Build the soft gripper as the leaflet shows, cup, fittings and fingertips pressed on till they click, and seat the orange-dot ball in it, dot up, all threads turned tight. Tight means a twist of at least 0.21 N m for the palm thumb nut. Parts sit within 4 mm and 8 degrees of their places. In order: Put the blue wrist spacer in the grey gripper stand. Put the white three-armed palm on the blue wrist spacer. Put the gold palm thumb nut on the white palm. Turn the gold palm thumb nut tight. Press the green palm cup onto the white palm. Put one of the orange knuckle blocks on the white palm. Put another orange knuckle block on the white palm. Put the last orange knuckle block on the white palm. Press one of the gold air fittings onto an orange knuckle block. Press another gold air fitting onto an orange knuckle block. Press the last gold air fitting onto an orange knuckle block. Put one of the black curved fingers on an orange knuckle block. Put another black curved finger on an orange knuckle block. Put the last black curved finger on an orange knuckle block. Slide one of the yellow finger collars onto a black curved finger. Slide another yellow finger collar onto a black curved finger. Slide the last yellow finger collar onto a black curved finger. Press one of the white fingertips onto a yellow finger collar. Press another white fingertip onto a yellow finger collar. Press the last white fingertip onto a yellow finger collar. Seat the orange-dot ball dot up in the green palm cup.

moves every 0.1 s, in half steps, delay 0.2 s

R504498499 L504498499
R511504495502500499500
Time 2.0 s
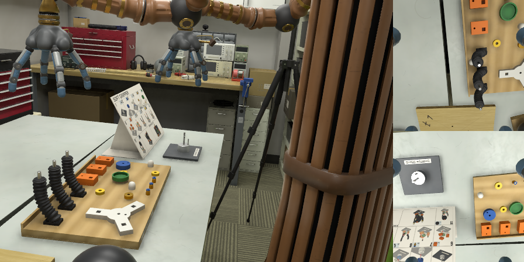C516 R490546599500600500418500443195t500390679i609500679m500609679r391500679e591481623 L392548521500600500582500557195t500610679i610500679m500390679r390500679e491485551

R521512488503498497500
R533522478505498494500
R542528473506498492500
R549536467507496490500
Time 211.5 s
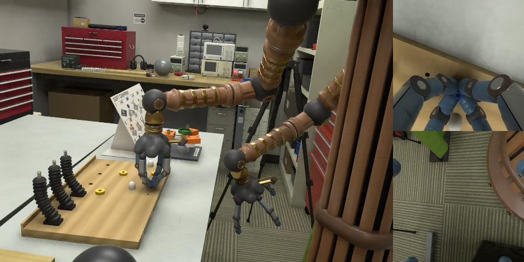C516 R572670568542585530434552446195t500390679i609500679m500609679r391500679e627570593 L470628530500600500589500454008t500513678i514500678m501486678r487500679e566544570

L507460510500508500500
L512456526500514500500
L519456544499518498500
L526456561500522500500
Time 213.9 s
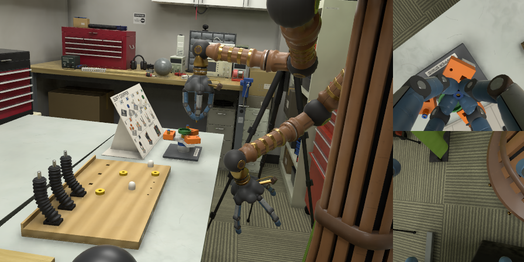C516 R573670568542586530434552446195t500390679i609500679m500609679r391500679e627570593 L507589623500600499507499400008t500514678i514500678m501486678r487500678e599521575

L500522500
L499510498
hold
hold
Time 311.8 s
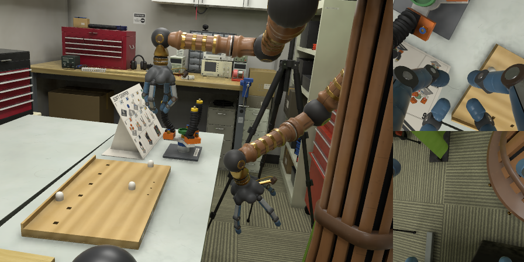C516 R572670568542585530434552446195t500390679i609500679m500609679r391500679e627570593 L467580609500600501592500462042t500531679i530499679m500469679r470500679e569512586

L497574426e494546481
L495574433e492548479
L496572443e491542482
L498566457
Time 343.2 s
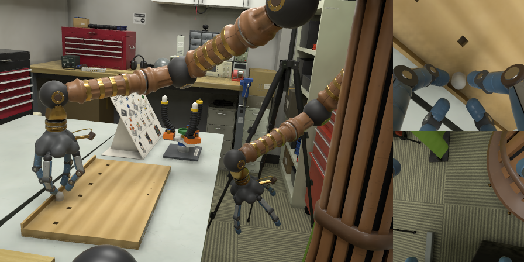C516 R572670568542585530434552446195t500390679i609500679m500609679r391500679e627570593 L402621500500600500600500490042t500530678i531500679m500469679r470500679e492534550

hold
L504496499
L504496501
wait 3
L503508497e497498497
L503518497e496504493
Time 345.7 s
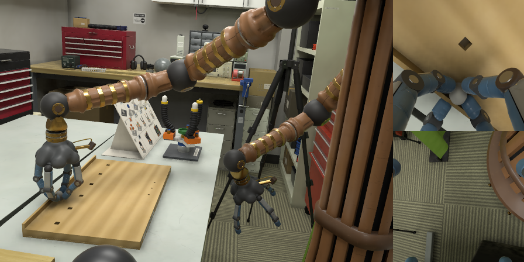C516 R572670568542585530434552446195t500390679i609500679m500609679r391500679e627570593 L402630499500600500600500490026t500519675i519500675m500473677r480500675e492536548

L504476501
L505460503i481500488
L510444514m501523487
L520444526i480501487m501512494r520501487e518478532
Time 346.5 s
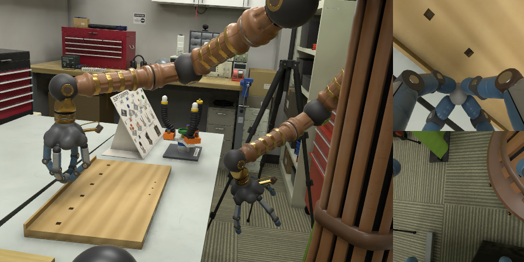C516 R572670568543585530434552446195t500390679i609500679m500609679r391500679e627570593 L407615507499600500600501490018t500518675i518500675m500480674r481500675e497532556

L559458583e569482551
L559462583e570480548
L557464583499498498500e569478545
L558464585e570478540
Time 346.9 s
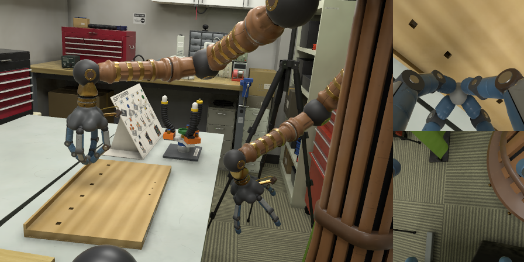C516 R572670568543585530434552446195t500390679i609500679m500609679r391500679e627570593 L418607522499600500600501490018t500518675i518500675m500480674r481500675e512528568

L558464585i480503486m500510495r521502486e569476536
L559464583e570474534
L559464583e571476530
L558464585t500489493i480504487m500509496r521503486e570476526
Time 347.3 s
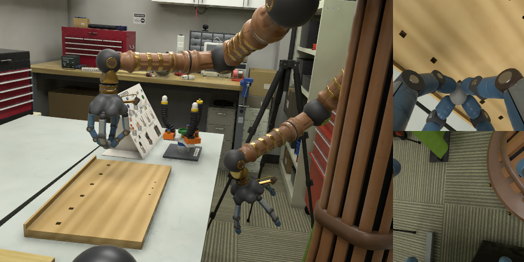C516 R572670568543585530434552446195t500390679i609500679m500609679r391500679e627570593 L432599543499600500600501491018t500518675i518501675m500480675r481500675e528523578

L559464583e567474522
L559464583e566474519
L557462583m500508497r521503486e563474515
L557464583e562472513
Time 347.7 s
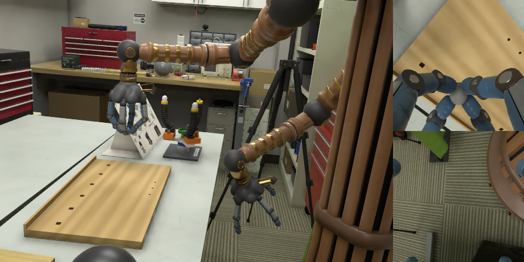C516 R572670568543585530434552446195t500390679i609500679m500609679r391500679e627570593 L445591562499600500600501491018t500518674i518501675m500480675r481501675e545517584

L557464583e560470512
L559464583t500488493i479504486m500507497r522504486e557472509
L559464583e554474505
L557464583i479505486m501506497e549472505
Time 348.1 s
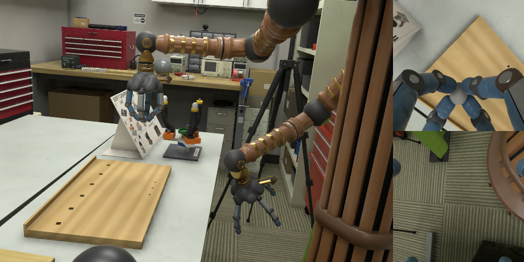C516 R572670568542585530434552446195t500390679i609500679m500609679r391500679e627570593 L455584579499600500600501491018t500518674i518501675m500480675r481501675e560511587

L557464581e547472503
L557464581t500488492m500505498r522504485e542476500
L557464581e535476500
L559464583e534472501
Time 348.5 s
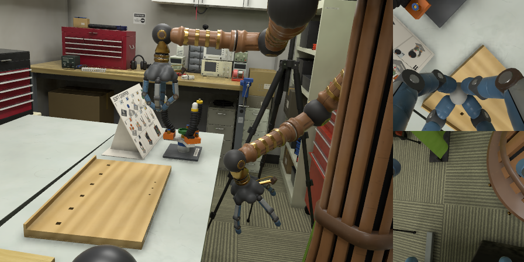C516 R572670568542585530434552446195t500390679i609500679m500609679r391500679e627570593 L470576600500600500600500491019t500518674i518502675m500480675r481501675e572505588

L559464583t500487492m500504499e531474499
L557462581e525470501
L557464581
L557464581
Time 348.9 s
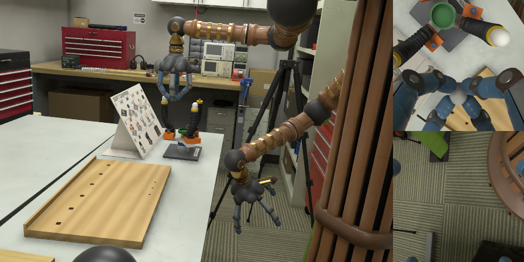C516 R572670568542585530434552446195t500390679i609500679m500609679r391500679e627570593 L482568619500600499600500491019t500518674i518501675m500480675r481501675e582499587

L557464581
L557466581e503474503
L557470581e499470504
L554472578i478506486m500504499r523505485e497476503
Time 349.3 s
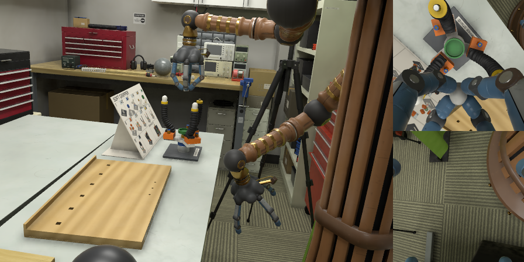C516 R573670568542585530434552446195t500390679i609500679m500609679r391500679e627570593 L495560637500600499600500491019t500518674i518501675m500480675r481501675e587494587

L550484571e492490502
L544498560e490492503
L531518541e490504501
L517530524t500486491i478506485r523505484
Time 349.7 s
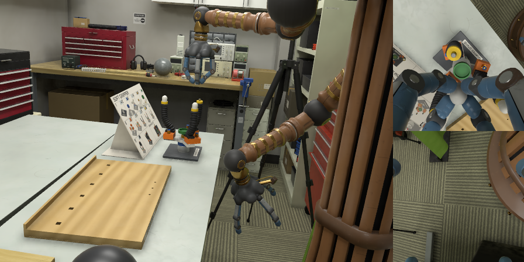C516 R573670568542585530434552446195t500390679i609500679m500609679r391500679e627570593 L507556655499600499600500491019t500518674i518502675m500480676r481501675e587489588

L507532509
L500526500
L499514496
hold
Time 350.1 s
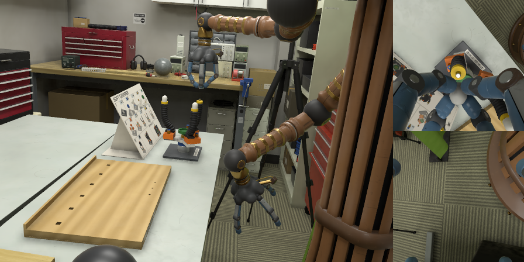C516 R573670568542586530434552446195t500390679i609500679m500609679r391500679e627570593 L510561660500600499600500491019t500518674i518502675m500480676r481501674e586491588

L501498496
hold
hold
hold
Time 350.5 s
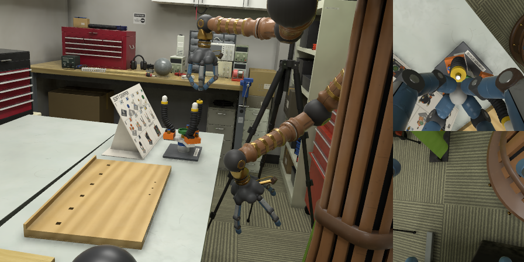C516 R573670568542585530434552446195t500390679i609500679m500609679r391500679e627570593 L510563660500600500600500491019t500518674i518502675m500480676r481501674e586492588

L499498496i478507484m499503498r523506484
L496500495
hold
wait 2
L501500498
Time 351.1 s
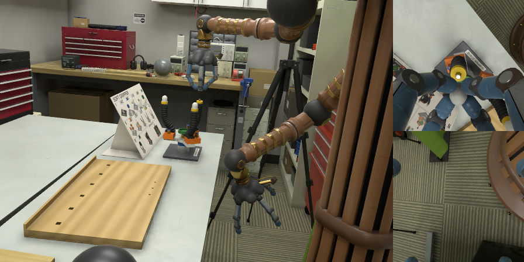C516 R573670568542585530434552446195t500390679i609500679m500609679r391500679e627570593 L510564660500600500600500491019t500518674i518502674m500480675r481501674e586492588

L501504498
L501508498
L499508498
L499508498
L501508498
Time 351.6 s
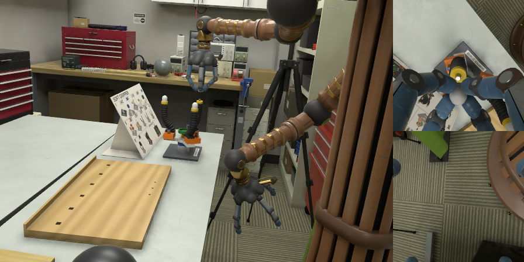C516 R573670568542585530434552446195t500390679i609500679m500609679r391500679e627570593 L510565660500600500600500491019t500518674i518502674m500480675r481501674e586493587

L501510496
L501510496
L501508498
L501508498
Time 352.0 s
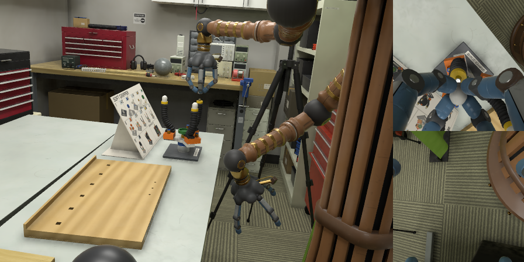C516 R573670568542586530434552446195t500390679i609500679m500609679r391500679e627570593 L510567659500600500600500491019t500518674i518502674m500480675r481501674e586494587

L499508498
L499508498
L501508496
L501508496
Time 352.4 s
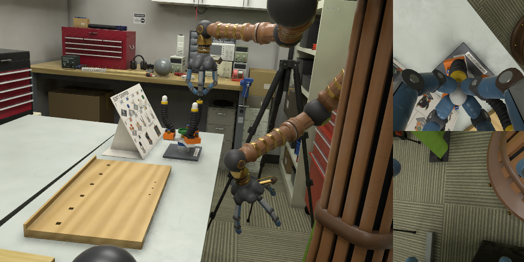C516 R573670568542586530434552446195t500390679i609500679m500609679r391500679e627570593 L510569660500600500600500491019t500518674i518502674m500480675r481501674e586496587

L501508498
L501508498
L499508498
L499508498t500485490i478507485m500503499e490498503
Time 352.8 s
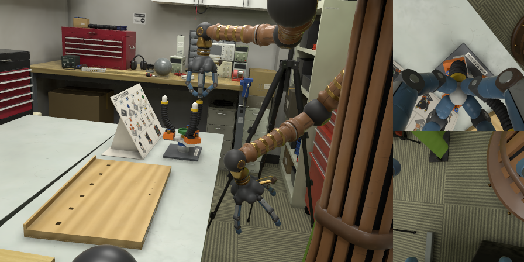C516 R573670568542585530434552446195t500390679i609500679m500609679r391500679e627570593 L510572660500600500600500491019t500518674i518502674m500480675r481501674e586497587

L499508496
L499506498
L501506498t500487492
L499498498
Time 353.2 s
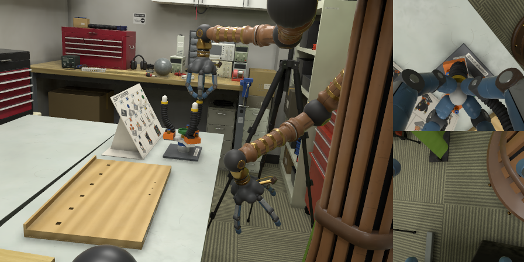C516 R573670568542586530434552446195t500390679i609500679m500609679r391500679e627570593 L510574660500600500600500491019t500518674i518502674m500480675r481501674e585497587

L499498496
Lt500485491
hold
hold
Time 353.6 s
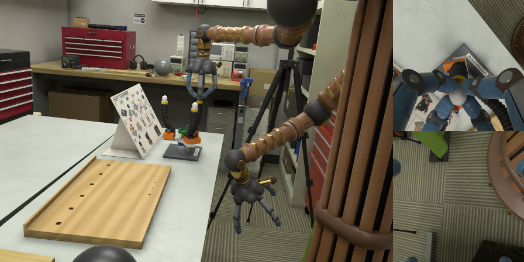C516 R573670568542585530434552446195t500390679i609500679m500609679r391500679e627570593 L510574660500600500600500491019t500518674i518502674m500479676r482501674e585497587

hold
L499486496
L499472496
L501464498
L501464498
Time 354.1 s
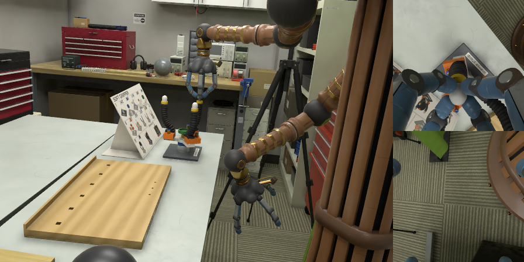C516 R573670568542585530434552446195t500390679i609500679m500609679r391500679e627570593 L510572659500600500600500491019t500518674i518502674m500479676r481501674e586497587

L501470498
L501478498
L499488498
L499494498
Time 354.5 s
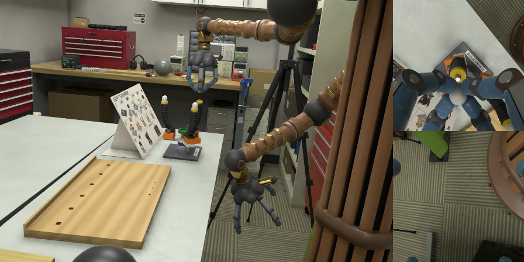C516 R573670568542585530434552446195t500390679i609500679m500609679r391500679e627570593 L510566659500600500600500491019t500518674i518502674m500479676r481501674e586494587

hold
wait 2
L501504498
L501508498
L499510496
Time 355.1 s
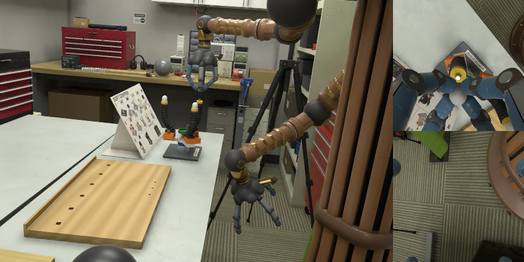C516 R573670568542585530434552446195t500390679i609500679m500609679r391500679e627570593 L510564660500600500600500491019t500518674i518502674m500479676r481501674e586493587

L499510496
L501510498
L501510498
L499510496e490498503
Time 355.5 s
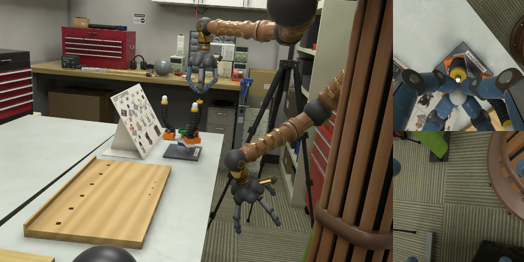C516 R573670568542586530434552446195t500390679i609500679m500609679r391500679e627570593 L510567659500600500600500491019t500518674i518502674m500479676r481501674e586494587

L499510496e490500503
L501508498
L501508498
L501508498
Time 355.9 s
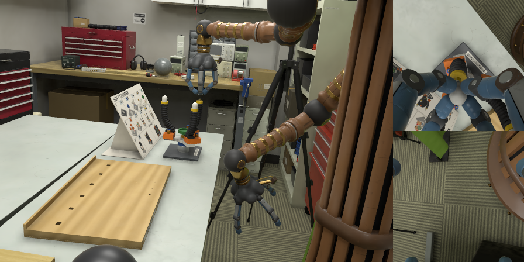C516 R573670568542586530434552446195t500390679i609500679m500609679r391500679e627570593 L510569659500600500600500491019t500518674i518502674m500479676r481501674e586495587

L499510496
L499510496
L499508498
L501508498
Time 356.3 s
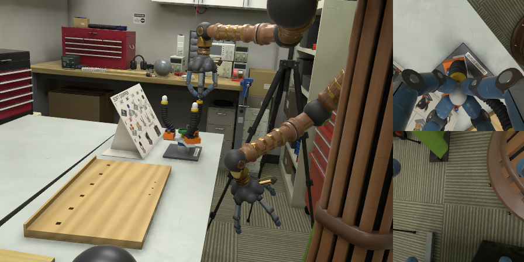C516 R573670568542586530434552446195t500390679i609500679m500609679r391500679e627570593 L510571659500600500600500491019t500518674i518502674m500479676r481501674e586496587

L501508498m499503499r522507485
L499508498
L499508496
L499498498
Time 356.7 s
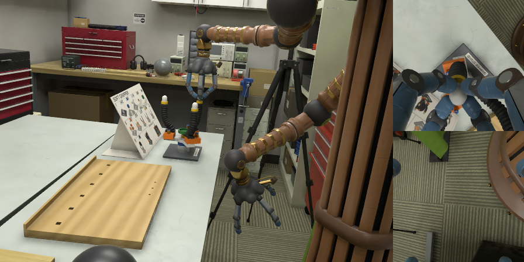C516 R573670568542585530434552446195t500390679i609500679m500609679r391500679e627570593 L510574659500600500600500491019t500518674i518502674m500479676r481501674e586498587

L499498498
hold
hold
hold
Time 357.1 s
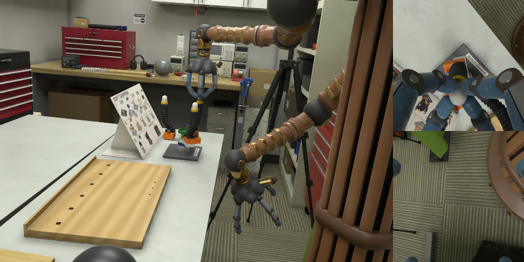C516 R573670568542585530434552446195t500390679i609500679m500609679r391500679e627570593 L510574660500600500600500491019t500518674i518502674m500479676r481501674e585498587

hold
hold
L499502496
L499506496
L501508496
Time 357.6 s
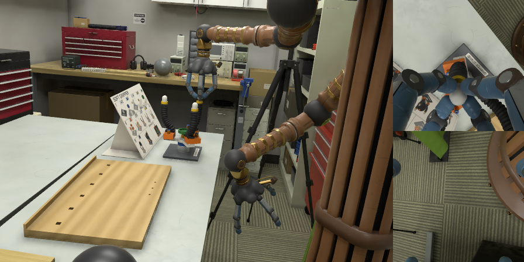C516 R573670568542586530434552446195t500390679i609500679m500609679r391500679e627570593 L510574660500600500600500491019t500518674i518502674m500479676r481501674e586498587

L499512496
L499514496
L499516496
L499520496
